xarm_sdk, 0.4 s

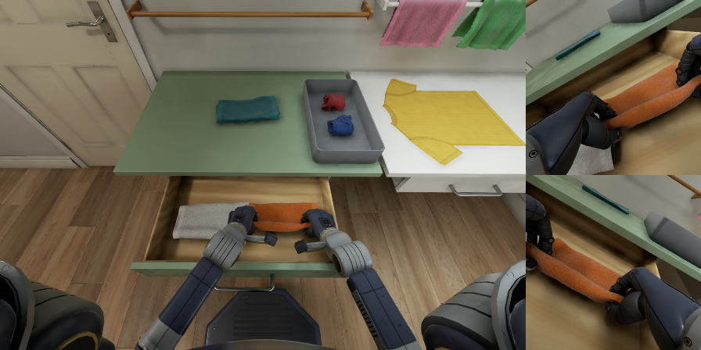R 367 -139 700, 15 20 -97, 99 0 15, 5, tips 16 39 123, 21 58 125, 4 59 124, -13 60 120, -28 84 110. L 370 29 706, 9 -21 -97, -100 0 -9, 7, tips 15 -37 124, 21 -58 126, 4 -60 125, -13 -56 121, -27 -56 109. Base. Head 0 55. Camera 103 0 1381, 57 0 -82, 0 -100 0
right.set_servo_cartesian([367.3, -139.4, 700.3, 171.0, -11.6, 91.7])
right.set_gripper_position(42)
right.move_thumb(15.9, 38.8, 122.5)
right.move_index(21.2, 57.9, 125.0)
right.move_middle(4.1, 59.1, 123.7)
right.move_ring(-12.5, 59.6, 120.4)
right.move_little(-28.0, 84.3, 110.5)
left.set_servo_cartesian([369.8, 28.9, 706.4, -174.8, -12.1, -91.2])
left.set_gripper_position(59)
left.move_thumb(15.4, -37.2, 124.0)
left.move_index(21.0, -58.0, 125.7)
left.move_middle(4.1, -59.9, 124.7)
left.move_ring(-12.8, -56.4, 121.4)
left.move_little(-27.5, -56.3, 109.3)
base.move(0.0, 0.0, 0.0)
head.move(0.0, 55.0)

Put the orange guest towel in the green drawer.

right.set_servo_cartesian([362.9, -139.4, 700.3, 173.0, -11.6, 91.4])
right.set_gripper_position(262)
right.move_thumb(14.9, 24.0, 124.6)
right.move_index(20.3, 68.8, 124.9)
right.move_middle(4.1, 69.8, 125.3)
right.move_ring(-12.4, 70.1, 122.0)
right.move_little(-27.6, 71.2, 109.1)
left.set_servo_cartesian([364.3, 28.9, 705.4, -181.0, -12.4, -90.0])
left.set_gripper_position(239)
left.move_thumb(15.1, -24.9, 124.9)
left.move_index(21.2, -67.0, 125.5)
left.move_middle(4.2, -67.9, 125.7)
left.move_ring(-12.6, -69.3, 121.9)
left.move_little(-27.5, -68.0, 109.3)
base.move(0.0, 0.2, 0.0)
